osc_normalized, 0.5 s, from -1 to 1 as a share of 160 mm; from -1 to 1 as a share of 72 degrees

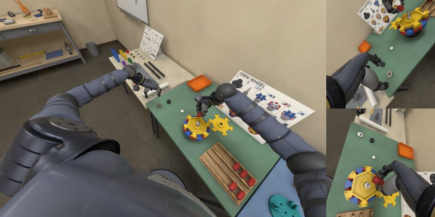R 519 4 996, -23 -16 -96, 75 60 -28, 18, tips 15 31 124, 24 64 125, 6 64 125, -10 43 56, -22 42 50. L 518 330 978, 0 -1 -100, -68 73 -1, 61, tips 15 -9 125, 24 -85 126, 6 -85 126, -10 -40 66, -21 -39 59. Base. Camera 115 35 1521, 51 28 -81, 47 -88 0

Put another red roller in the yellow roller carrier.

[0.163, 0.191, -0.346, -0.029, 0.028, -0.059, 0.93, 0.000, 0.000, 0.000, 0.000, 0.000, 0.000, 0.000, 0.000, 0.000, 0.000, 0.000, 0.000, 0.000, 0.000, 0.000, 0.000, 0.000, 0.000, 0.000, 0.000, 0.000, -0.27, 0.000, 0.000, 0.000, 0.000, 0.000, 0.000, 0.000, 0.000, 0.000, 0.000, 0.000, 0.000, 0.000, 0.000, 0.000, 0.000, 0.000, 0.000]
